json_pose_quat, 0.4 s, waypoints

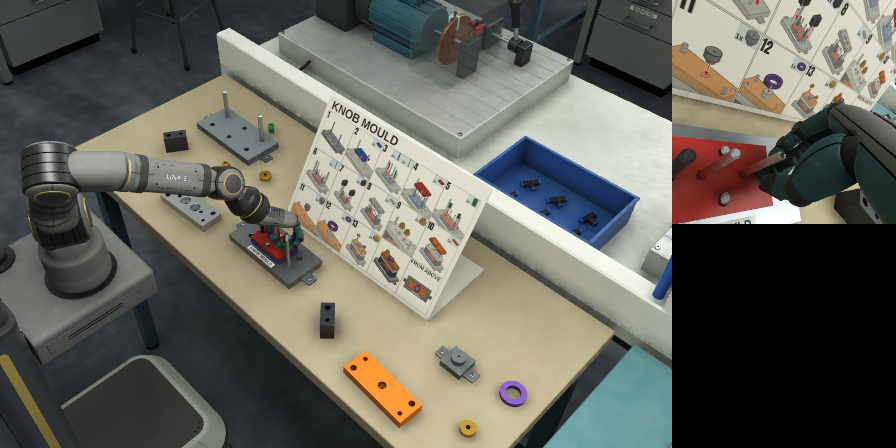R 392 -283 60, 1 -1 -100, 76 -64 1, 11, tips 13 26 104, 18 52 105, 3 49 105. Base. Camera -242 -1083 1151, 49 50 -71, 72 -70 0
{"arm": {"position": [0.392, -0.283, 0.060], "rotation": [0.006, 0.907, 0.421, 0.000], "gripper": 0.011, "thumb": [0.013, 0.026, 0.104], "index": [0.018, 0.052, 0.105], "middle": [0.003, 0.049, 0.105]}, "base": [0.000, 0.000, 0.000]}

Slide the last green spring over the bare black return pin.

{"arm": {"position": [0.393, -0.267, 0.122], "rotation": [0.008, 0.907, 0.422, 0.000], "gripper": 0.024, "thumb": [0.012, 0.021, 0.104], "index": [0.018, 0.058, 0.105], "middle": [0.003, 0.057, 0.105]}}
